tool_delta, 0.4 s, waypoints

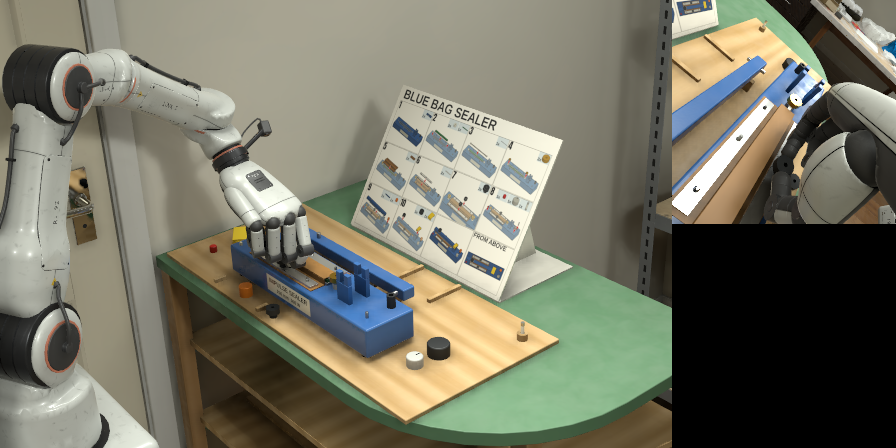R -143 880 1634, 2 100 -2, 71 -2 -71, 7, tips 24 46 154, 25 86 156, 9 62 98, -14 59 89, -31 58 79. Base. Camera 960, -2 44 90, 100 5 0

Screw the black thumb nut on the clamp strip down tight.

R501500500500500500508t499494500i502506500m500500500r500500500l500500501 B500500500
